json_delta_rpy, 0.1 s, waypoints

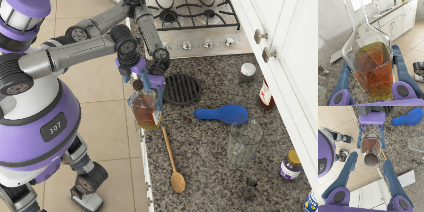R 399 208 1215, 4 22 -97, 99 12 7, 68. L 406 238 1077, 35 -92 -19, -94 -33 -11, 98. Camera 1017 -504 2171, -39 53 -75, 79 61 2

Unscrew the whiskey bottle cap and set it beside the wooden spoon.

{"right": {"position": {"x": -1.2, "y": 1.8, "z": -6.2}, "rotation": {"roll": 0.0, "pitch": -0.2, "yaw": 0.5}}, "left": {"position": {"x": 0.1, "y": 0.2, "z": 2.1}, "rotation": {"roll": -0.4, "pitch": 0.3, "yaw": 0.6}, "grip": 0.88}}
